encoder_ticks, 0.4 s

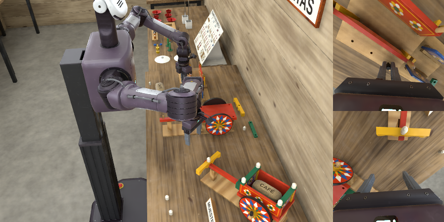R joints 105 39 -118 122 -69 1 31, 381 -141 149, 0 0 -100, -65 -76 0, 80. L joints 95 78 -125 92 -60 0 -46, 397 478 52, 0 0 -100, 50 -87 0, 11. Torso joints 802. Base. Camera 252 -1208 1153, 1 79 -62, 100 -6 -5
3244,2492,711,3433,1267,2055,2399,80,3132,2941,630,3100,1363,2044,1520,11,802,0,0,2048

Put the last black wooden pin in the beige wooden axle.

3244,2493,710,3432,1267,2055,2398,80,3247,3004,722,3166,1156,2048,1386,0,802,0,0,2048
